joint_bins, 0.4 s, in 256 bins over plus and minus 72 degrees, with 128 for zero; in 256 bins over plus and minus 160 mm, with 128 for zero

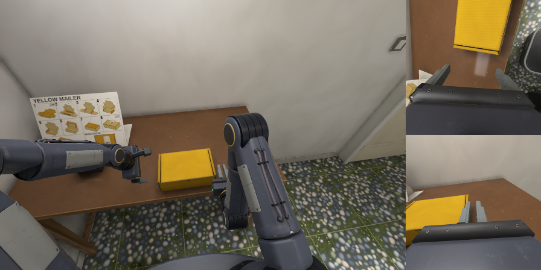R joints -16 68 -14 134 12 -101 -1, 481 -149 122, 99 -1 -14, -2 -100 -3, 12. L joints -1 28 -2 113 -20 15 -73, 511 175 152, 41 -21 -89, -91 -9 -40, 109. Torso joints 569. Base. Camera 53 -10 765, 70 -10 -71, -13 -99 0

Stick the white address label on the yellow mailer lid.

128 128 128 128 128 128 128 28 186 126 161 140 116 91 109 93 128 128 128 128
